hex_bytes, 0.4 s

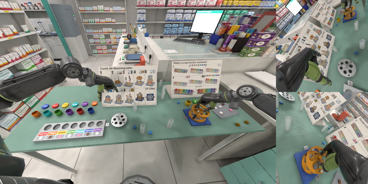R 406 461 374, -1 100 1, -65 -1 76, 14, tips 15 27 124, 15 67 126, 6 43 72, -10 40 64, -22 40 57. L -165 353 385, 0 100 0, -72 0 -69, 65, tips 15 7 124, 15 -101 125, 6 -43 74, -10 -40 66, -21 -39 59. Base. Camera 556, 0 65 76, 100 0 0

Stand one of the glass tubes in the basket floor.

81E80C7A1800800800DB48008008008008008008047FD8108018008107FC7FF80F800800800800800800558800800800800800800800800800800800800800800800800800800
